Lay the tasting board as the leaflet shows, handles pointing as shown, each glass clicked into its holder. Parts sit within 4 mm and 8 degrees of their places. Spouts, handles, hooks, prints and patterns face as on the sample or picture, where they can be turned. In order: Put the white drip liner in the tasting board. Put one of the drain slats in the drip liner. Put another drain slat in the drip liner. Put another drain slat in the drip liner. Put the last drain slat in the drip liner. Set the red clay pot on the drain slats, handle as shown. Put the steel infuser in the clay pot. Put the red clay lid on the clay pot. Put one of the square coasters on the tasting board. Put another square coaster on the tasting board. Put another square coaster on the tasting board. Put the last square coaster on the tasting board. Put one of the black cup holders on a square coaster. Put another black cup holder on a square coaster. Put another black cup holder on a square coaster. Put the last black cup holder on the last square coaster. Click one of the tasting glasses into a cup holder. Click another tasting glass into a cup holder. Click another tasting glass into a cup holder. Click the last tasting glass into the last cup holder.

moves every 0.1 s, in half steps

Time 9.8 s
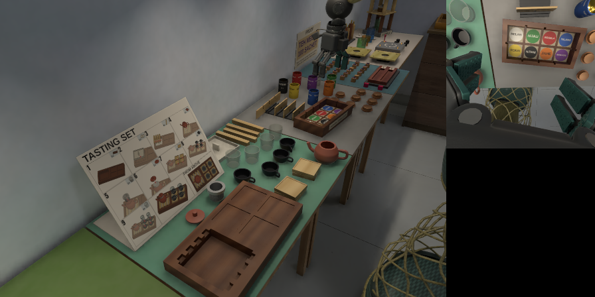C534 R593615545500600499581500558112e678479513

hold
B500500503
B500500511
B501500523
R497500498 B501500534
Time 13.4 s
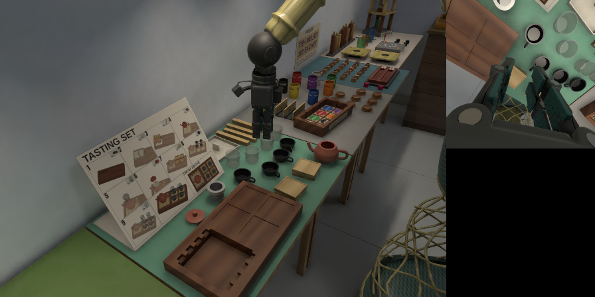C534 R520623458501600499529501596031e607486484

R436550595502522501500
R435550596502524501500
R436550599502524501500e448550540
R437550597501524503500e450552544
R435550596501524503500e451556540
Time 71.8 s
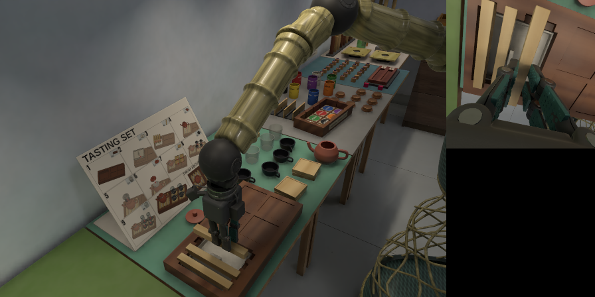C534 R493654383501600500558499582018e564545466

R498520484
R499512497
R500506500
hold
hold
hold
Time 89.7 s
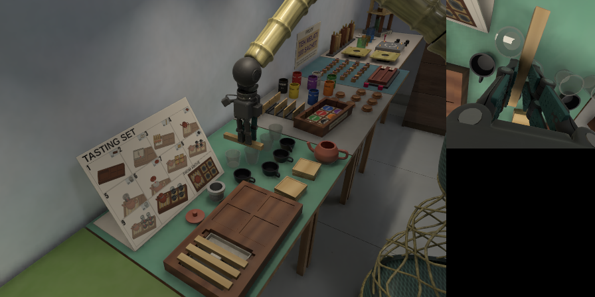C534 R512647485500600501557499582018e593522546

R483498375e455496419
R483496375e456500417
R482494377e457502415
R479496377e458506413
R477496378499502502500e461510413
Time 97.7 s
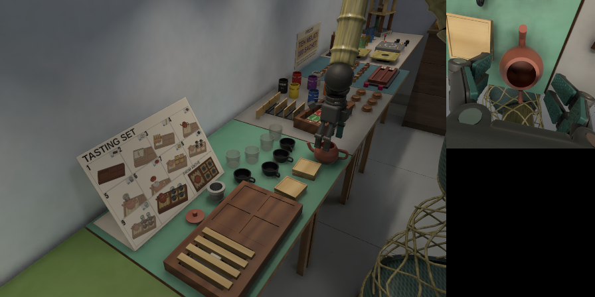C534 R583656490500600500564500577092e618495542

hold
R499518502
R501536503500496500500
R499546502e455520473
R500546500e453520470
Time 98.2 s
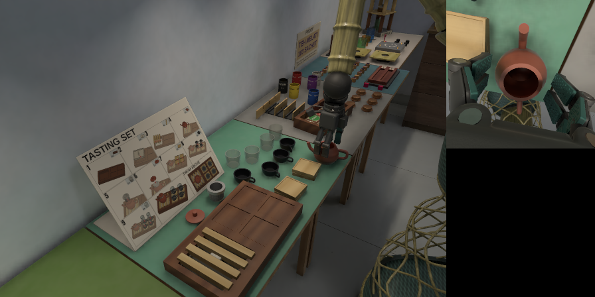C534 R583664491500600500562500578092e611497538

R500538500e459516471
R501528498e469512475
R501518498
R502508501
R500502500
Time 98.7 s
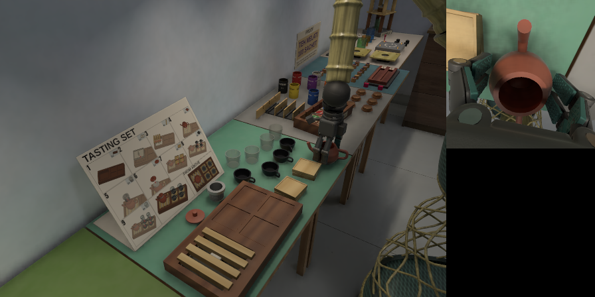C534 R583669491500600500562500578092e604501533

hold
hold
R500498500500500500487
hold
R500500500
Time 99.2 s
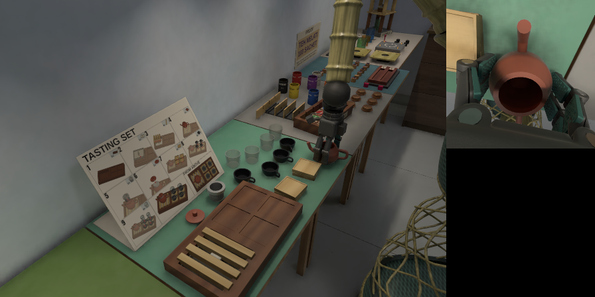C534 R583669491500600500562500578083e604501533

hold
hold
R500500500500500500494
hold
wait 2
R501484498
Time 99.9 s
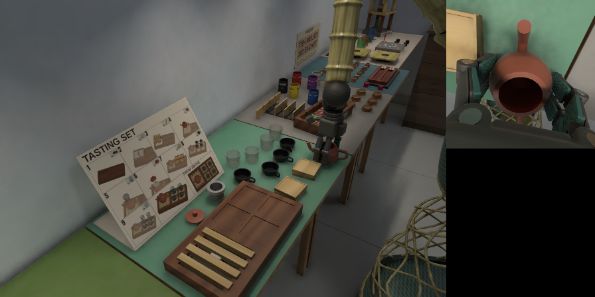C534 R583669491500600500562500578083e604501533

R498466496
R490442489500504500500e550476533
R479426477500508500500e555476536
R458428451500514500500e531482511
R439444429500524500500e496490476
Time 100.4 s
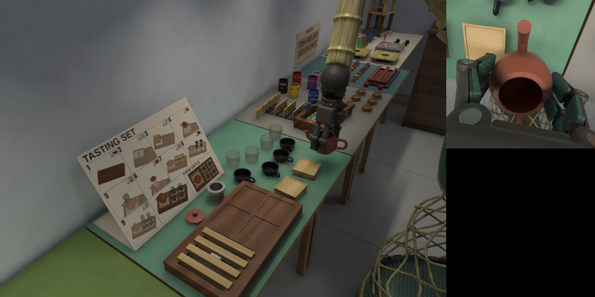C534 R576653483500600500569500573083e614495538

R422466414500532500500e467498445
R417482408500536500500e448506426
R416494405499542502500e441510414
R414498404499544502500
R414500404499546502500
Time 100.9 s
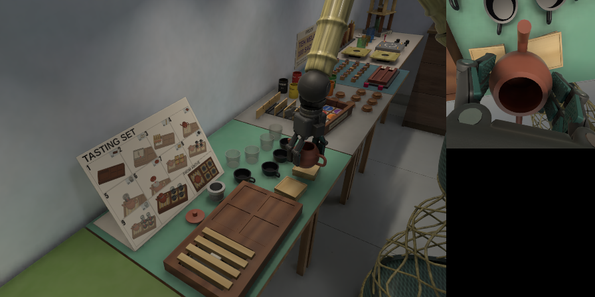C534 R557649461500600501589499546083e602496517

R414500404499548502500e453518407
R413500406499552502500e456522410
R415500407499552502500e459524409
R415500407499552502500e461524406
R415500407500552504500e467528404
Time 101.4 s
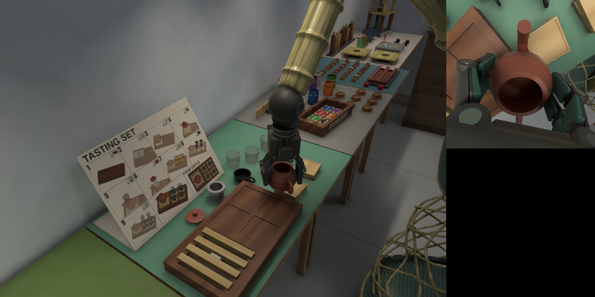C534 R532649432501600500600499495083e589502492

R413500406500552504500e469534404
R415500407499550502500e470538407
R412500407499550502500e472542408
R414500409501548503500e473548409
R415500407501546503500e475556410
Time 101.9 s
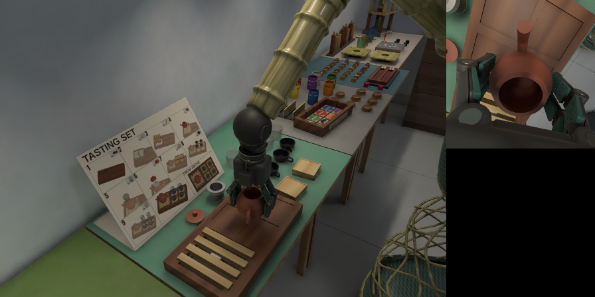C534 R511649409501600500589499455083e581513467

R415500407501542503500e475562413
R418504413500536504500e472570429
R441504440500524504500e477554454
R475502476e491522485
hold
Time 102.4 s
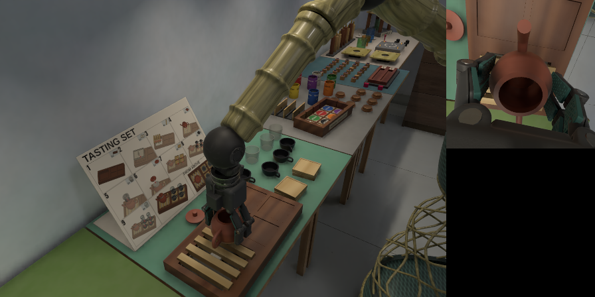C534 R495650390500600500574500433083e576527452

hold
R499500502500502500500
R499500502
hold
hold
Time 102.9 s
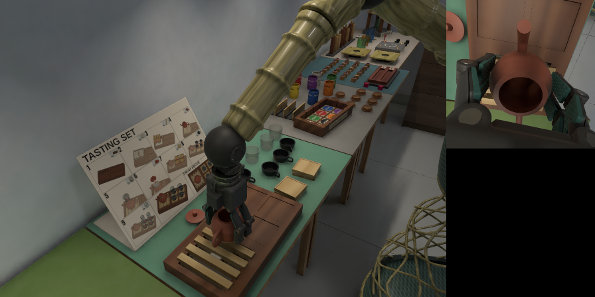C534 R495650391500600500573500432083e576527452

hold
hold
R502498501
hold
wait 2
R496492495
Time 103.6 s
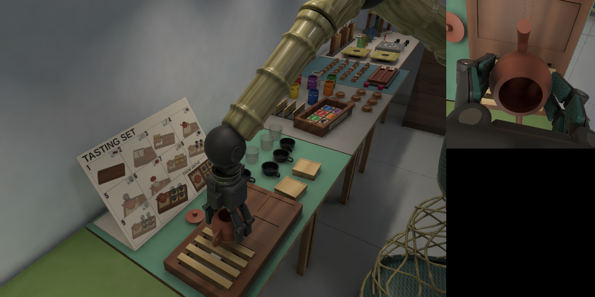C534 R495650391500600500573500432083e576527452

R494486491
R495488492500502500500
hold
hold
hold
R497484493
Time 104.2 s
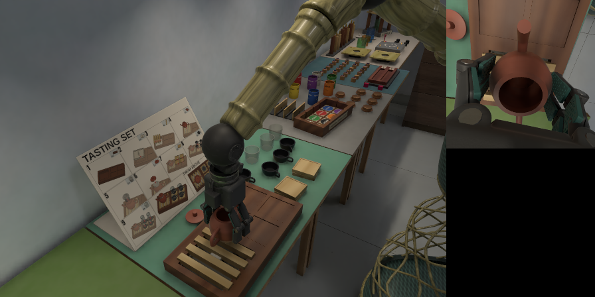C534 R494648390500600500573500431083e576527451

R493474488500502500500
R497480491
R499492497
hold
hold
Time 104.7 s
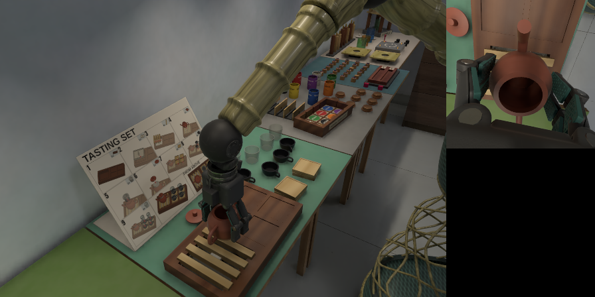C534 R493645388500600500572500431083e577526450

hold
hold
hold
R500484500
R500466500
R501440498e513474509
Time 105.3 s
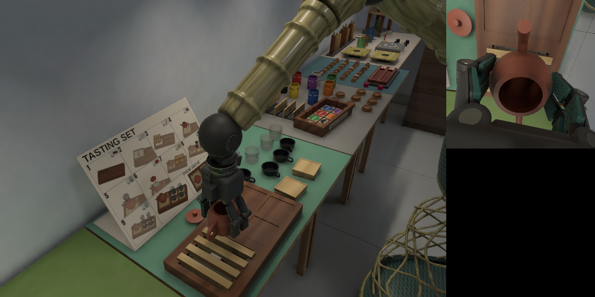C534 R493640388500600500572500431083e578525450

R499420494500502500500e516470508
R494420491
R494452491500502500500
hold
R500500500
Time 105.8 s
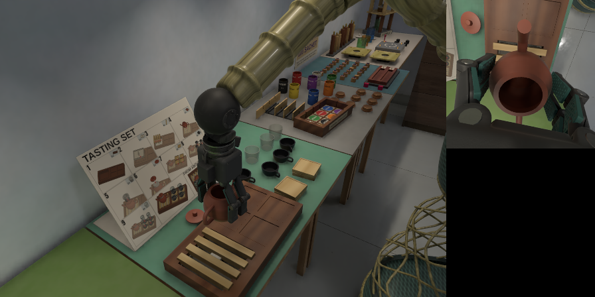C534 R492627387500600500571500430083e581520451

hold
hold
hold
hold
R500482500
R500462500
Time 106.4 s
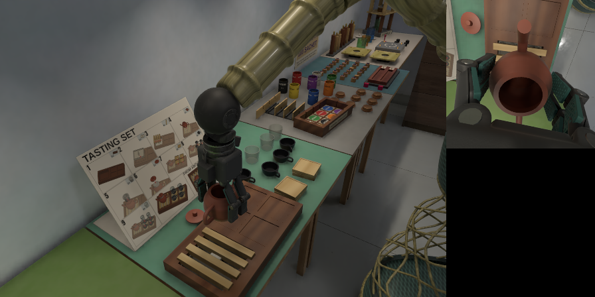C534 R492626387500600500571500430083e581519451

R501438498e511478509
R499428497e511478512
R497442498500502500500e508486505
R499476497e503496499
hold
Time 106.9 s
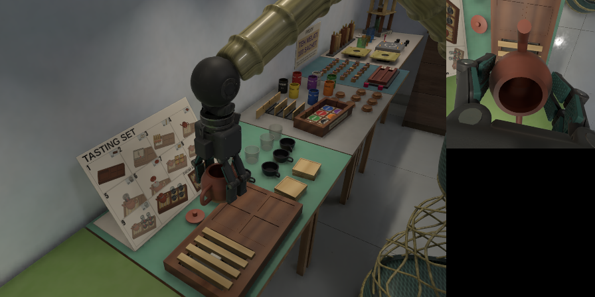C534 R492613386499600500571500429083e584515453

hold
hold
hold
R500484500
R500466500
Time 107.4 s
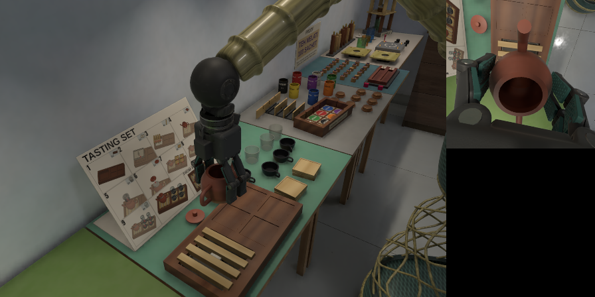C534 R492612386500600500571500429083e584514452

R501440498e508486505
R499430497e510484507
R499452497
R499482497
hold
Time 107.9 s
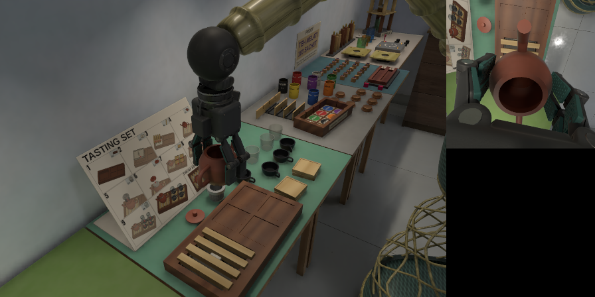C534 R492600386500600500571500429083e586511453

hold
hold
hold
R500482500
R500464500
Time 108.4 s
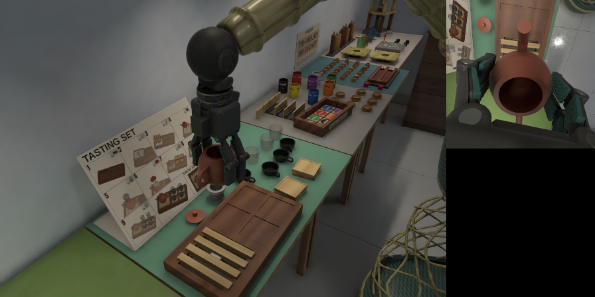C534 R492599386500600500571500429083e587511453

R501438498e507488507
R501426498e506488509
R498450499500502500500
R499484497
hold
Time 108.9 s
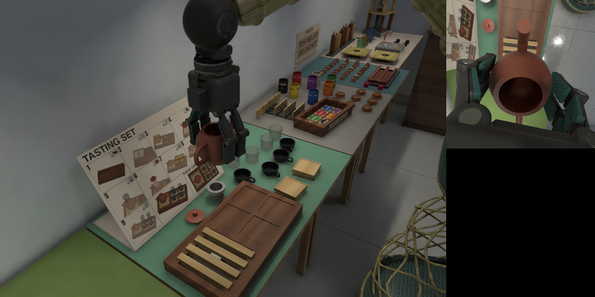C534 R492587385500600500570500429083e588509454

hold
hold
hold
R500484500
R500472500
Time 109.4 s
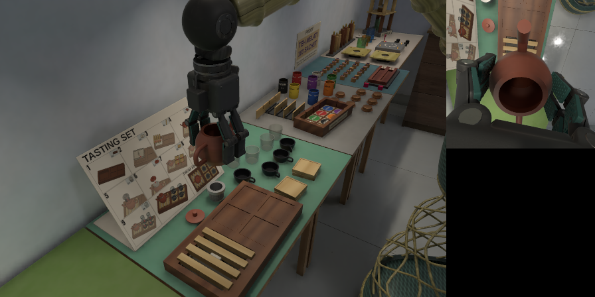C534 R491586385500600500570500429083e588508454

R500476500
hold
R500500500
hold
hold
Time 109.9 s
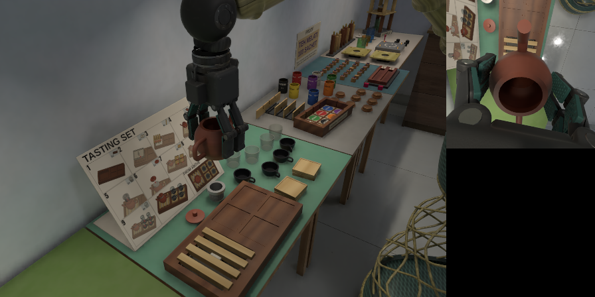C534 R491584385500600500570500429083e589508454

hold
R500498500
R500502500500496500500
R500512500500486500500
R499526497500472500500
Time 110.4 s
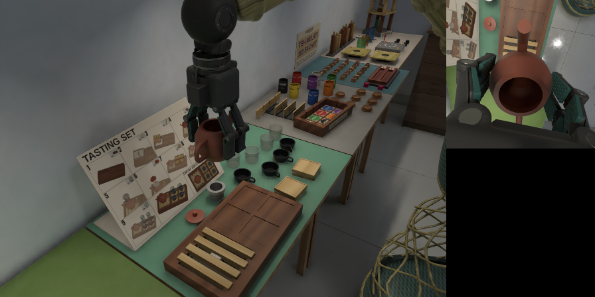C534 R491585385500600500573500432083e588508454

R498542496501456498500e477522516
R498552496501444498500e471528522
R498556496498434499500e470530524
R498556496498428499500e472532525
R498554496500426500500e470536524
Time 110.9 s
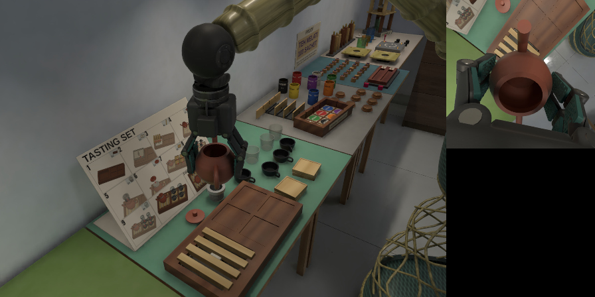C534 R490600384500600500599500487083e581516459

R498554496500424500500
R498554496500422500500
R499550497500424500500e471538522
R499550497500424500500
R497550498498424499500
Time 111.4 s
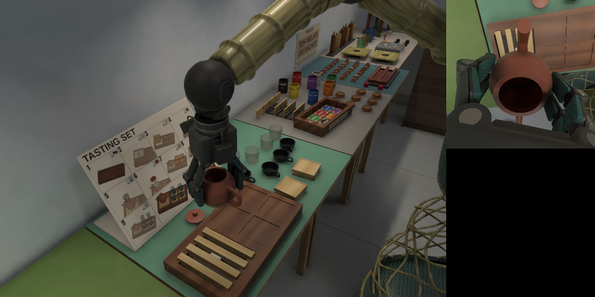C534 R490614383500600500583500556083e573526465

R498550496498424499500
R499550494500422500500e475546517
R499548497500422500500e475548517
R498550499500424500500e477546514
R498552496500424500500e479544510
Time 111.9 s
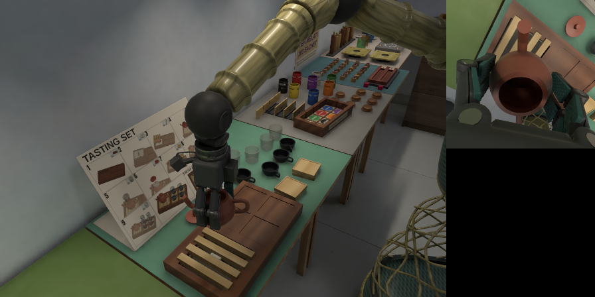C534 R489628383501600500525500597083e567538469

R499554494500424500500e479548510
R498558496500422500500e480550509
R498560496500424500500e481552507
R498560496500428500500
R499560497500436500500
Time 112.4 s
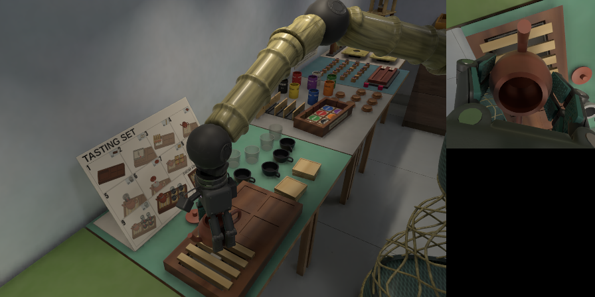C534 R488645381501600500457500590083e561552470

R499558497500444500500
R499548497499460502500
R499536497499480502500e492528502
R500520500500492500500
hold
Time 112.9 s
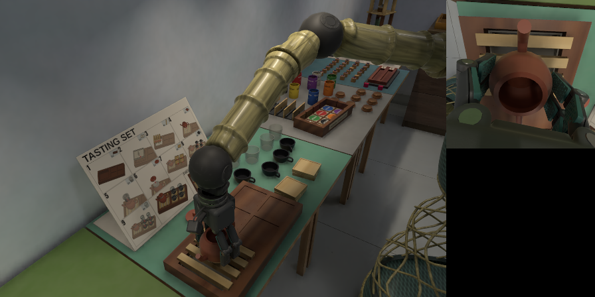C534 R488655381501600500435500576083e559561470

hold
hold
hold
R496500500
R492504502
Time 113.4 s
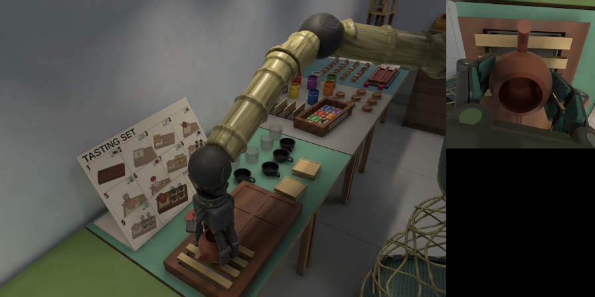C534 R487655381501600500436500576083e559561470

R494506501
R500508500
R503508499
R502508501
R500506500
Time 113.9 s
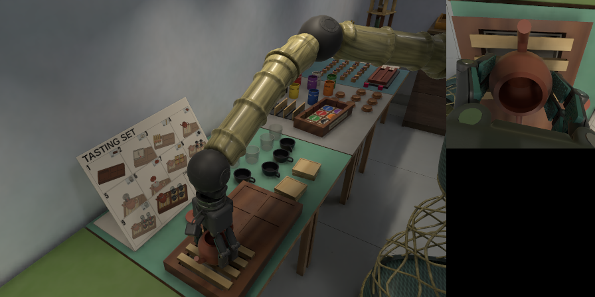C534 R487658381501600500436500576083e559562470

R500504500500498500516
hold
hold
hold
hold
hold
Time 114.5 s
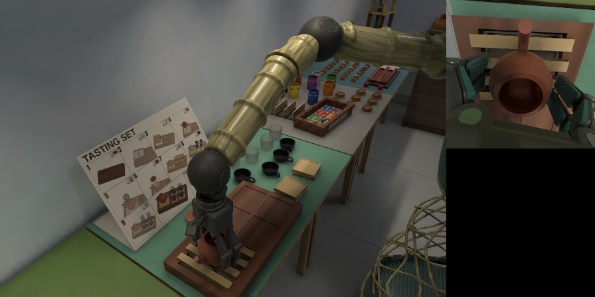C534 R487658381501600500435500576099e559563470

R500486500
R500468500
R500442500e506472506
R501426506500504500500e508462513
R503432540500520500500e510450540
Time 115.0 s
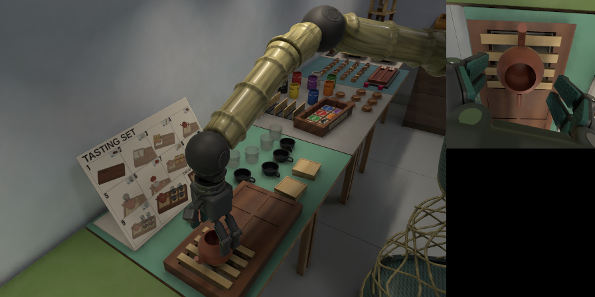C534 R487645382500600500437500578099e560557471

R507452578500536500473e512446570
R509478604500554500500e515450588
R514500614500568500500e516454589
R515514610500572500500e519458581
R514518607501572498500e519464570
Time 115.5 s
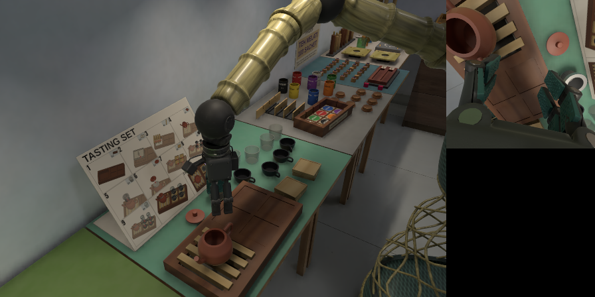C534 R490642407499600500482500598072e564543492

R507518607501574498500e520470565
R500520607500572500500e519474560
R491522606500568500500e516482553
R486524598500560500500e512492544
R482526583501548498500e507502533
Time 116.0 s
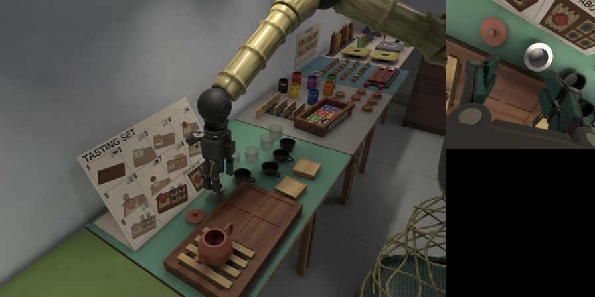C534 R488649438500600500548500587072e569537508

R482528565501532498500e501510524
R488528537500516500500e497512512
R494524513e496512502
R500514500502500501500e497508498
Re499500497
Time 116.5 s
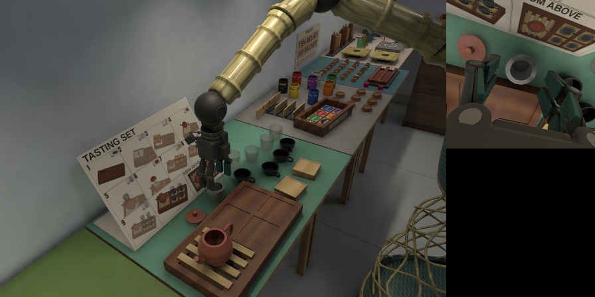C534 R486655445500600500558500582072e568540511

hold
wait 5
R499500497
hold
hold
hold
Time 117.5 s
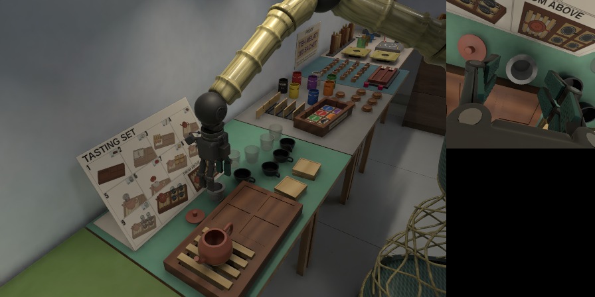C534 R486655444500600500558500582072e568540511

R501514503
R500528504
R501534503
R500530500
R500518500
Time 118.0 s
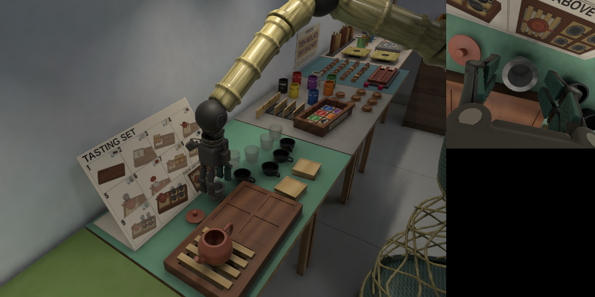C534 R486661445500600500558500582072e567543510

R500508500
R500504500
R500502500500502500475
hold
R500500500500500500500
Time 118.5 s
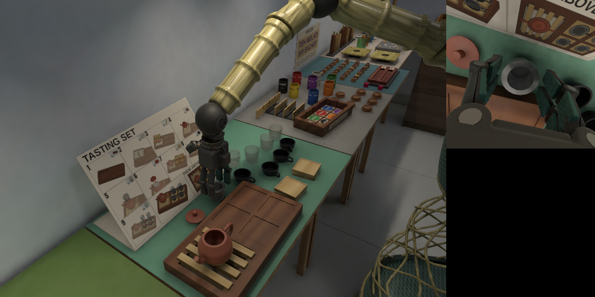C534 R486663445500600500558500581056e566544510

hold
hold
hold
R500486500e503498509
R501470498500500500490
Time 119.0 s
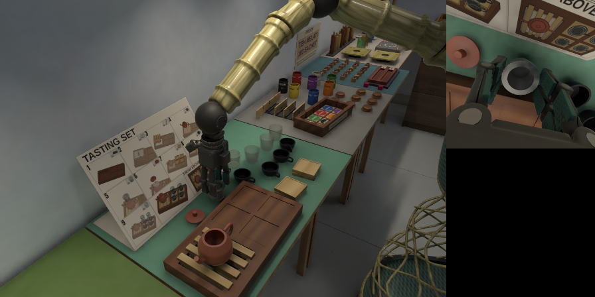C534 R486661445500600500558500581055e566544510

R502444494
R501424484
R500412464e513462484
R501414443e508468472
R500428419e502474449
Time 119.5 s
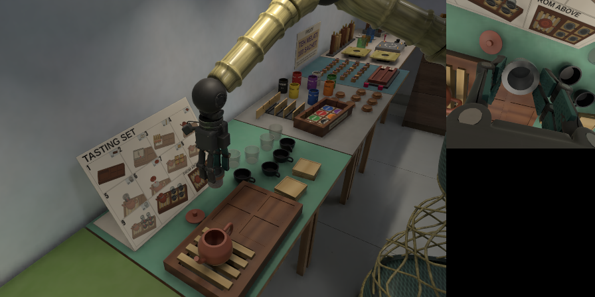C534 R486642438500600500558500581055e570535507

R500442400e497482431
R501458388e492494421
R501472384e491502415
R502480382e490508412
R501482384e492514414
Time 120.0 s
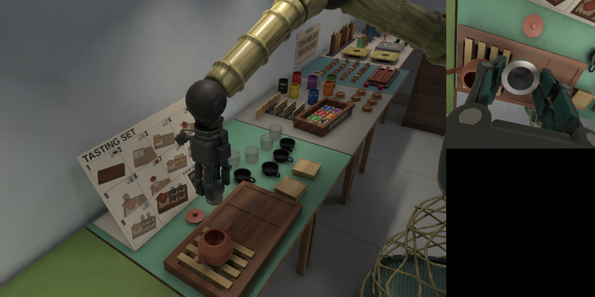C534 R486632409501600501558499581055e568533486

R501484388e495516416
R501490396e496520419
R500498415e497520431
R503506433e497520446
R502512461
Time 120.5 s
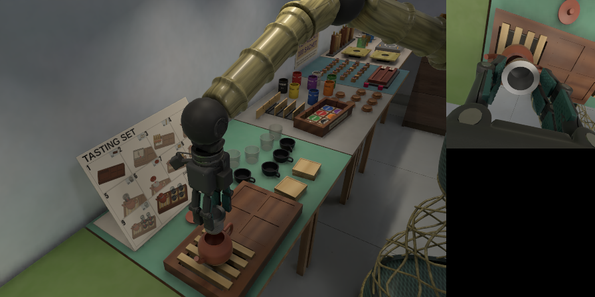C534 R487630382501600501558499581055e567539466

R501514484
R500510496
R500506500
hold
hold
R500500500
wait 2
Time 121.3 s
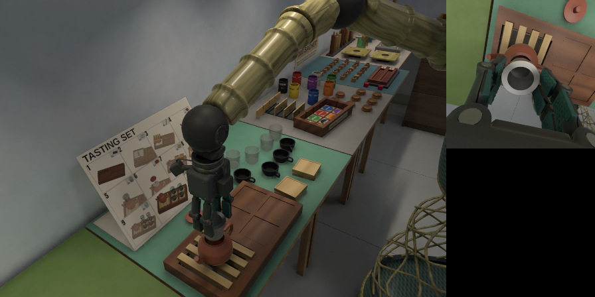C534 R487633381500600500558500581055e567540464

R500502500
R502506501
R502510501
R500512500
R500512500
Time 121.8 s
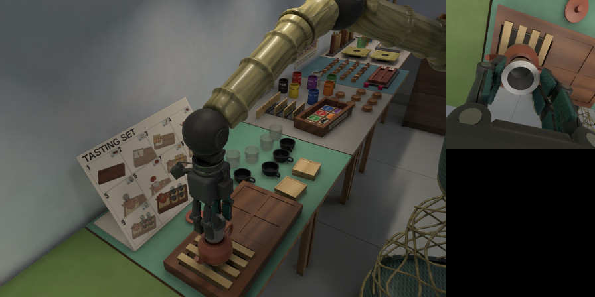C534 R487635381500600500558500581055e566541464

R500510500
R500508500
R500506500
R500506500
R502508501
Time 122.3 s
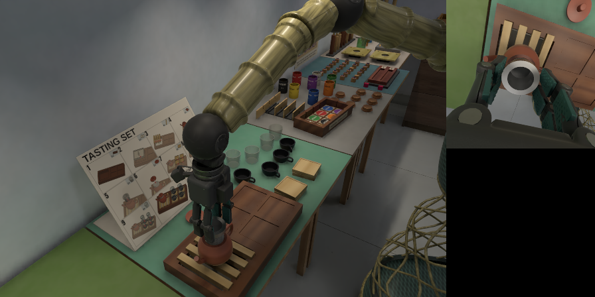C534 R487637381500600500558500581055e566542463

R502510501
R500510500
R501510498
R501510498
R500510500
